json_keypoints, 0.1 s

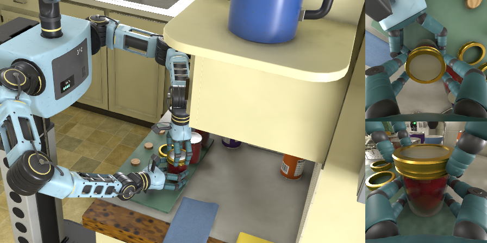R 504 -6 44, 45 87 -21, 89 -46 0, 62, tips 19 -39 132, 19 39 131, -19 38 131, -19 -40 132. L 504 -2 110, 0 0 -100, -62 79 0, 58, tips 19 35 130, 19 -39 131, -19 -38 131, -19 36 131. Base. Camera 905 -1123 1041, -28 78 -56, 93 37 7
{"right": {"points": [450.1, -109.8, 69.5, 468.3, 13.1, 44.5, 540.6, -24.8, 44.3], "thumb": [19.0, -39.1, 131.5], "index": [18.6, 38.7, 131.0], "middle": [-18.6, 38.3, 130.8], "ring": [-18.6, -40.4, 131.6]}, "left": {"points": [503.8, -2.0, 230.3, 480.2, 28.4, 110.2, 528.1, -32.9, 110.5], "thumb": [19.2, 35.5, 130.2], "index": [18.6, -38.5, 130.9], "middle": [-18.6, -38.1, 130.9], "ring": [-18.6, 36.2, 130.8]}, "base": [0.0, 0.0, 0.000]}

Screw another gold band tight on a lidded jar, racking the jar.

{"right": {"points": [450.7, -109.3, 69.5, 472.7, 10.8, 44.8, 532.7, -19.0, 44.7], "thumb": [19.0, -35.1, 131.0], "index": [18.6, 33.2, 130.5], "middle": [-18.6, 32.8, 130.3], "ring": [-18.6, -32.9, 130.6]}, "left": {"points": [503.9, -2.2, 229.7, 485.1, 23.1, 109.7, 523.2, -27.6, 109.8], "thumb": [17.9, 20.0, 127.7], "index": [19.6, -12.9, 125.9], "middle": [-17.6, -12.8, 126.0], "ring": [-17.6, 12.6, 125.9]}, "base": [-0.2, 0.1, 0.000]}
